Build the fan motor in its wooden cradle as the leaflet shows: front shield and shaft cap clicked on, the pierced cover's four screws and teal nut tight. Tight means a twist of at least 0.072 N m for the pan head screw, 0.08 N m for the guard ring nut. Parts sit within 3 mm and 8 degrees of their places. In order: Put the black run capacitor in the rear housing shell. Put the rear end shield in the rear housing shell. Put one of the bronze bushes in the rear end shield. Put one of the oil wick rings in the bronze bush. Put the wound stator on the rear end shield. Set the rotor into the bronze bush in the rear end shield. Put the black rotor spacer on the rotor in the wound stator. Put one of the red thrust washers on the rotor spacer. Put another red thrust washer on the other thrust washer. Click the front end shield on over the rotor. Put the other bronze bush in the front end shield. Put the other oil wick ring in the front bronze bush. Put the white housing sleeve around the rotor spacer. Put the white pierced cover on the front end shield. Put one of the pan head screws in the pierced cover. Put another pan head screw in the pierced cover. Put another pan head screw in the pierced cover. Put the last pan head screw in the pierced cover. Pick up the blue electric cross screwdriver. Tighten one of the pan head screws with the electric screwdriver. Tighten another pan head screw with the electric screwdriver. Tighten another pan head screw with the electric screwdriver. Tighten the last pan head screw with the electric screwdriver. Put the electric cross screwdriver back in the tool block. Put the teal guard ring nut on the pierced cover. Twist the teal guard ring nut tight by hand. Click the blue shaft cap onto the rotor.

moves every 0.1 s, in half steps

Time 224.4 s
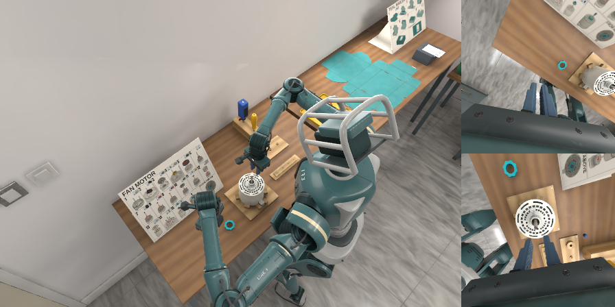C555 R514793431497600502435496576023e555734495 L470774358500600500548500588009e486734285

R595498583498500498500
R595510583e622504567
R595526583498500496500
R593538581
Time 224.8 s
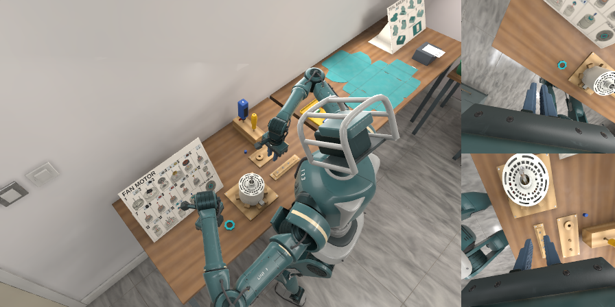C555 R534794448498600501434498575023e580735509 L470774358501600500548500588009e486734285

R586554575
R580568570500500498500
R567584558
R555596549500500498500
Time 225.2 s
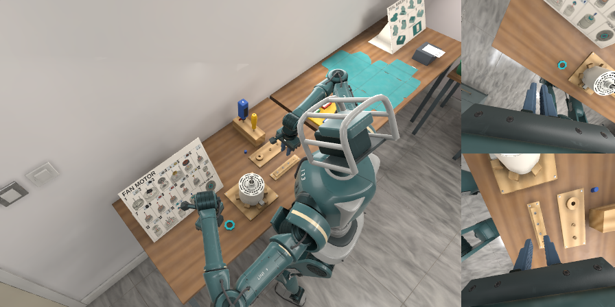C555 R549805462499600500434499576023e607743513 L470774358501600500548500588009e486734285

R538600534e552528495
R523596521500500498500
R511576509
R504554502
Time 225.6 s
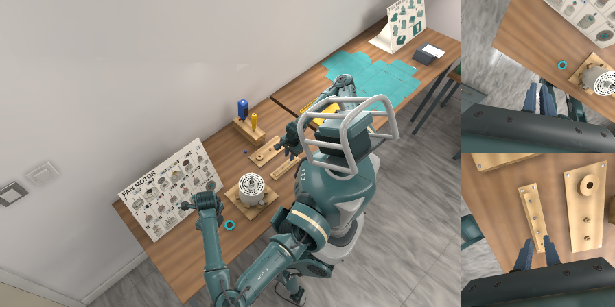C555 R556827468501600500434500575023e613749512 L470774358500600500548500588009e486734285

R500526500
hold
hold
hold
R500500500
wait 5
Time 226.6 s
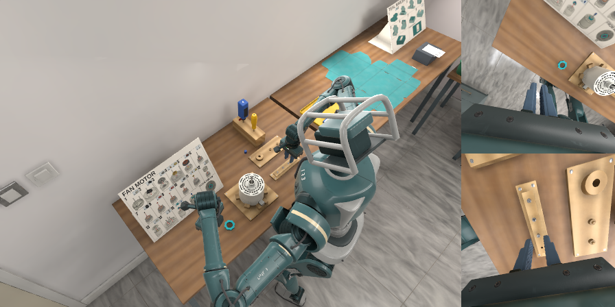C555 R556831468500600500434500575023e613751512 L470774358500600500548500588009e486734285

R500518500
R498534500
R500538500
R500532500
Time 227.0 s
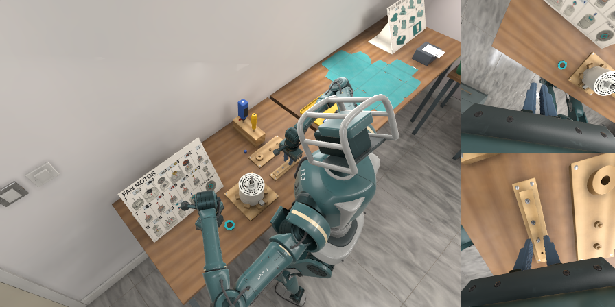C555 R556837468500600500434500575023e611753512 L470774358500600500548500588009e486734285

R500524500
R500512500
R500504500
hold
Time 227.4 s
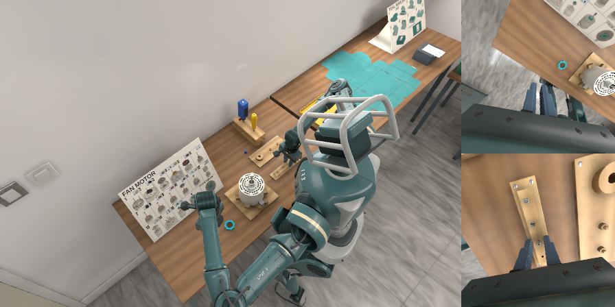C555 R556839468500600500434500575023e611755511 L470774358500600500548500588009e486734285

R500500500500500500477
hold
hold
hold
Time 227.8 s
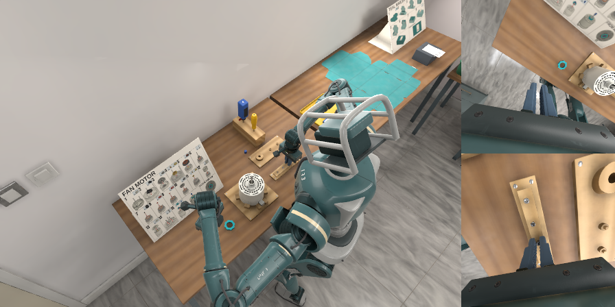C555 R556839468500600500434500575008e611755511 L470774358500600500548500588009e486734285

hold
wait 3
R500482500500498500500
R498460498500494500500
R494434492500482500500
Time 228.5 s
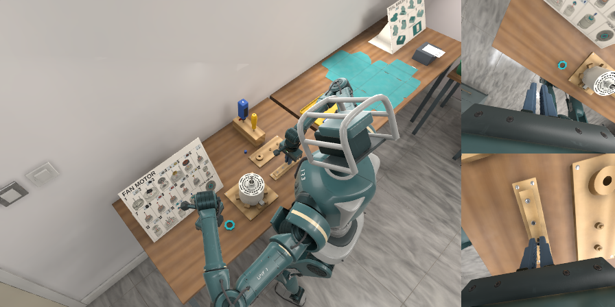C555 R556837468500600500434500575008e611753512 L470774358500600500548500588009e486734285

R485416483500466500500e488464507
R470406468500450500500e456460506
R457408450500438500500
R444420435500432498500
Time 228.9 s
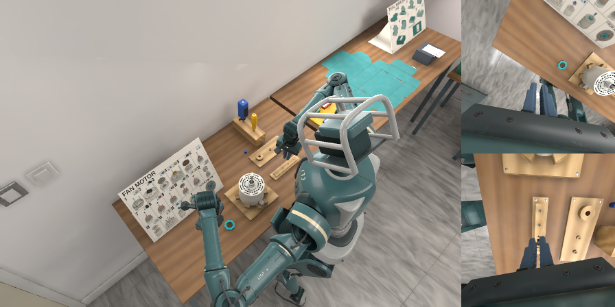C555 R550817461500600500412500548008e604746513 L470774358500600500548500588009e486734285

R438434427500428498500
R432448424500426500500
R429458422500426500500
R425468418500428500500e375478449
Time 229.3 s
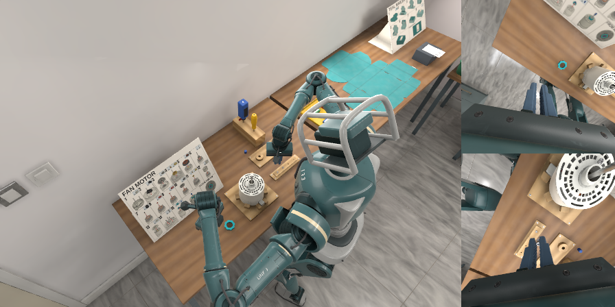C555 R536805445500600501400501496008e577741508 L470774358500600500548500588009e485734285

R423478414498430500500e385480442
R421488410498432500500
R423500414498438502500
R434522426500448502500
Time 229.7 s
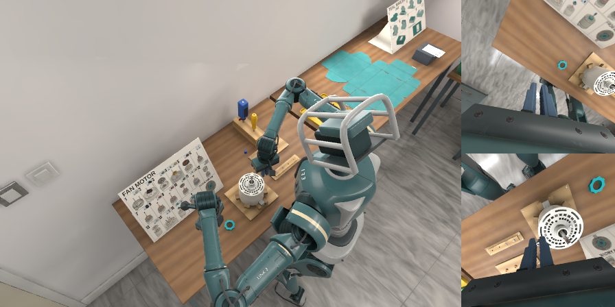C555 R520802427501600500414501449008e553738494 L470774358500600500548500588009e486734285

R449540445500462502500
R472548472498480502500
R490542493
R500526502500500500500
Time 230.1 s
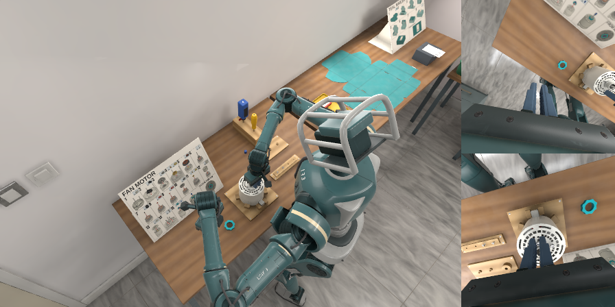C555 R513810419500600500425500434008e546743487 L470774358500600500548500588009e486734285

hold
hold
R500500500
hold
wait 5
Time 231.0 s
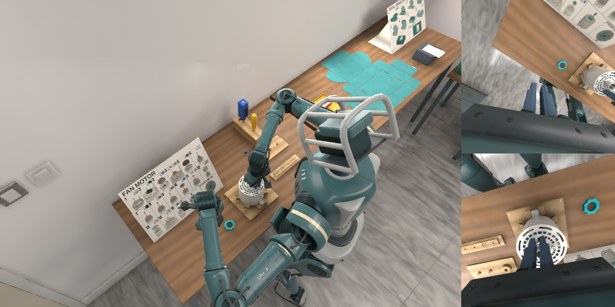C555 R513811419500600500424501435008e546744487 L470774358500600500548500588009e486734285

R498502500498500500500
R498506500496500500500
R498510500
R500512500
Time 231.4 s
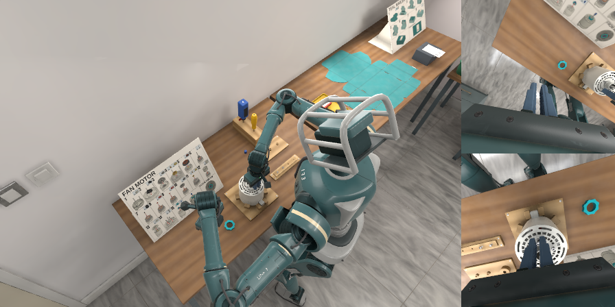C555 R513813419500600499424499435008e546745487 L470774358500600500548500588009e486734285

R500510500
R500510500
R500510500
R500510500
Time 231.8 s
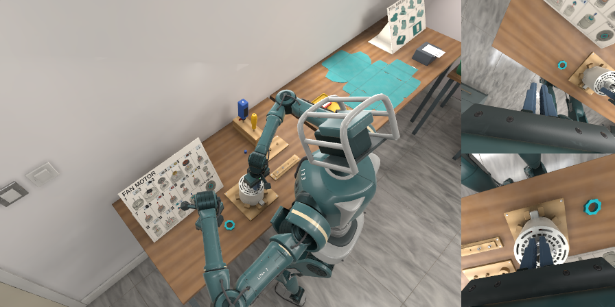C555 R513815419500600499424499435008e546746487 L470774358500600500548500588009e486734285

R500506500
hold
hold
R498500500500500502510
R498500500500500502506
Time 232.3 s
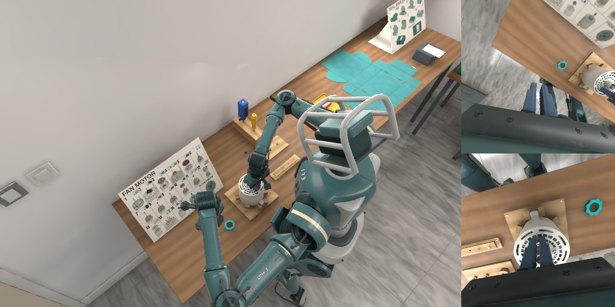C555 R513815419500600499424499434008e546747487 L470774358500600500548500588009e486734285

hold
hold
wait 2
R502482500
R502462502500500500509
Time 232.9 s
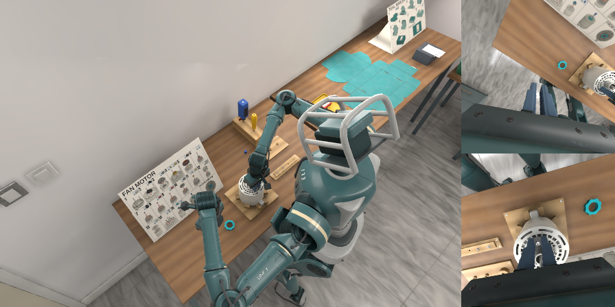C555 R513814419499600499424499435014e546746487 L470774358500600500548500588009e486734285

R506438508500496500500
R517430519500488498500
R541458546500472498500
R564498572500458500500
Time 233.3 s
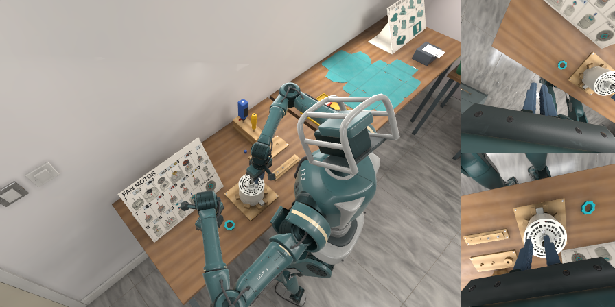C555 R515803422500600499429499430023e551739492 L470774358500600500548500588009e486734285

R577526586500446500500
R577536586500440500500
R573542582502436500500e603508556
R571548580502436500500e605510544
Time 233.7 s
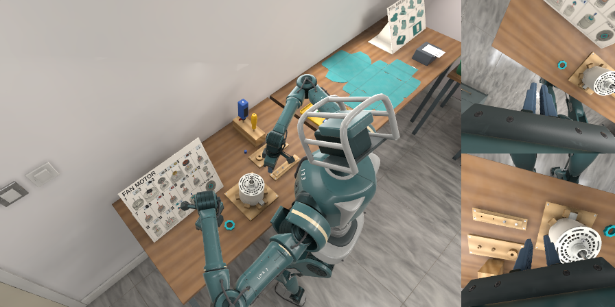C555 R533809442500600499467499406023e573742506 L470774358501600500548500588009e486734285

R571554580502438500500e612514538
R568558576502442500500e610514528
R558562567502450500500
R545564552500460500500
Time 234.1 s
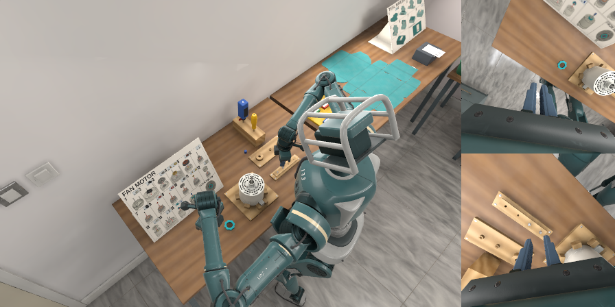C555 R547821458500600500508500400023e595745512 L470774358500600500548500588009e486734285

R526556531500476500500
R511542513502490500500
R502522502
R500508500
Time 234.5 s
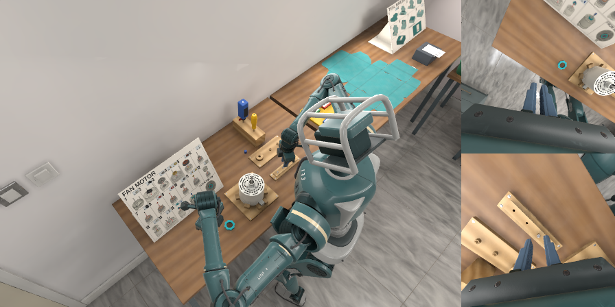C555 R550830462500600500519500402023e600748513 L470774358500600500548500588009e486734285

R500500500500500500500
hold
hold
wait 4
R498518500
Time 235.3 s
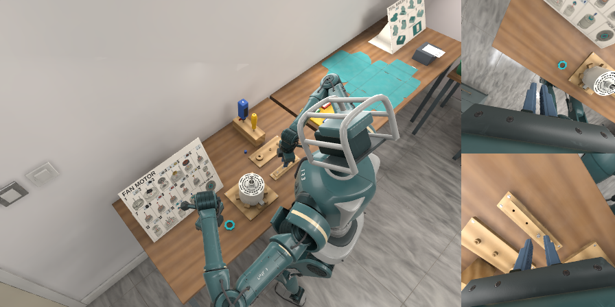C555 R550831462500600500519500402023e600748513 L470774358500600500548500588009e486734285

R498534500
R500540500
R500534500
R502522500
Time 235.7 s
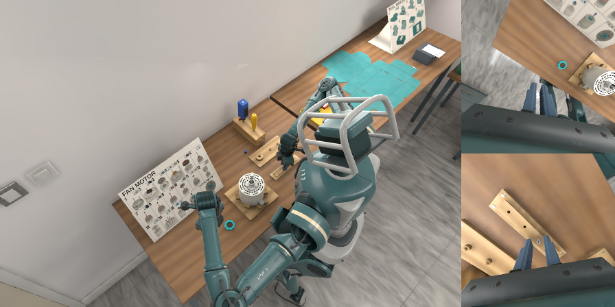C555 R550838462500600500519500402023e598752512 L470774358500600500548500588009e486734285

R500510500
R500504500
hold
hold
R500500500500500500477
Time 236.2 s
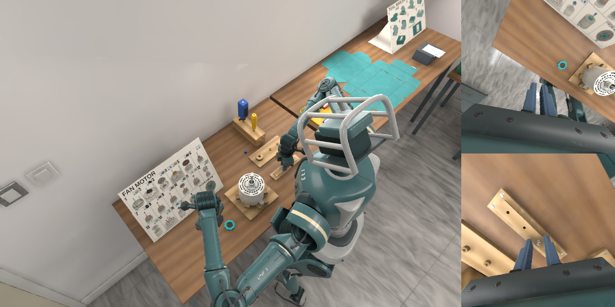C555 R550839462500600500519500402023e598752512 L470774358500600500548500588009e486734285

hold
hold
hold
hold
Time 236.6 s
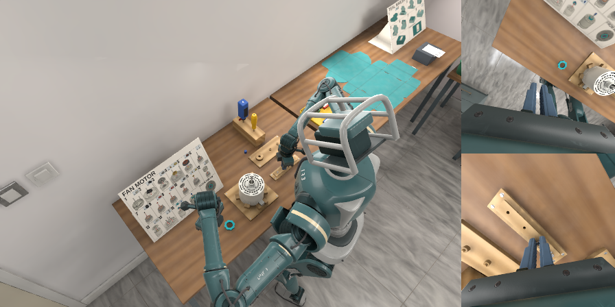C555 R550839462500600500519500402008e598752512 L470774358500600500548500588009e486734285

hold
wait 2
R500480500
R498458496
R487430489500498500500
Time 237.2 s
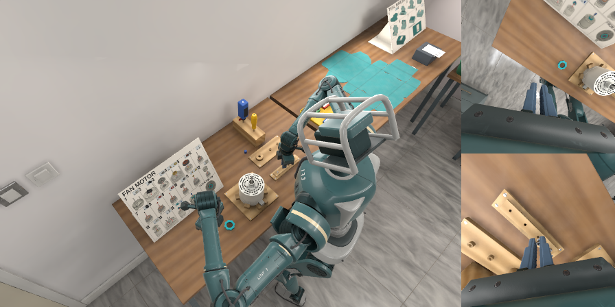C555 R550833461500600500519500402008e599751512 L470774358500600500548500588009e486734285

R475416477500494498500e468458500
R452412459500490498500
R433422442500488500500
R422430430500486500500
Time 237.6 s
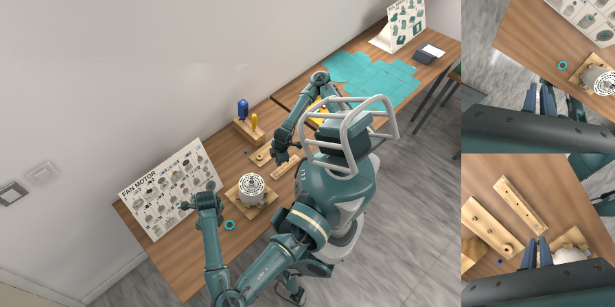C555 R539816452500600500527500404008e586743511 L470774358500600500548500588009e486734285

R416436427500484500500
R414444425500484500500
R414456425500484500500
R420480430500488500500e411488443
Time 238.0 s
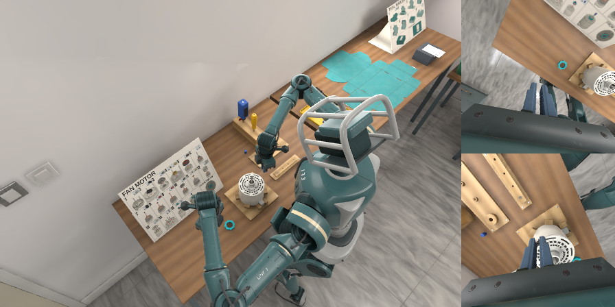C555 R523806438501600500536500407008e562738501 L470774358500600500548500588009e486734285

R435508444498492502500e431502448
R462530468498496502500
R487538489
R500528500
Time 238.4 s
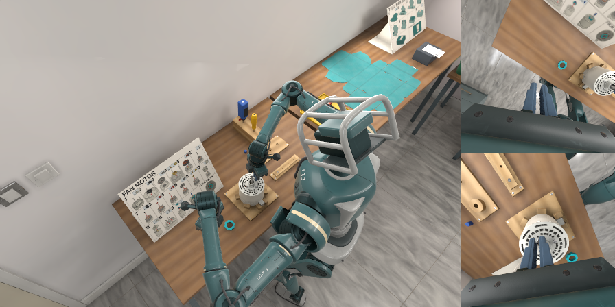C555 R514811430500600500540500408008e553740493 L470774358500600500548500588009e486734285

hold
hold
hold
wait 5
R500502500502500500500
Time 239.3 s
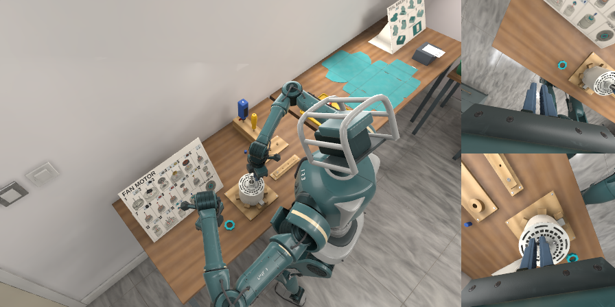C555 R514811430500600500540500408008e553740494 L470774358500600500548500588009e486734285

R498506502504500502500
R498508502506500504500
R500510500
R500510500
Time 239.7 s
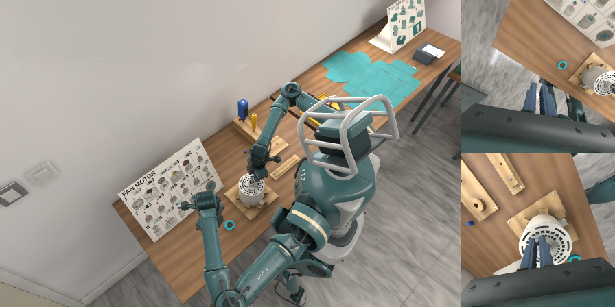C555 R514813430498600503540503408008e552740493 L470774358500600500548500588009e486734285

R500512500
R500510500
R500510500
R500508500
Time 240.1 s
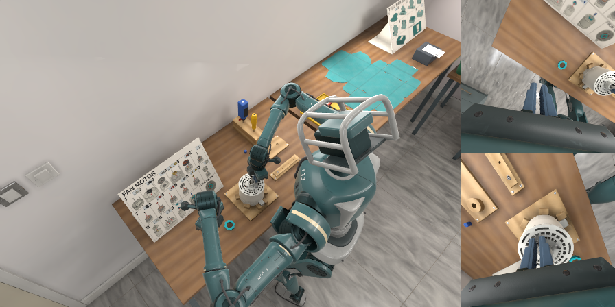C555 R514815430498600503540503408008e552742493 L470774358500600500548500588009e486734285

R500506500
hold
hold
R498500500500500500510
R498500500500500500506
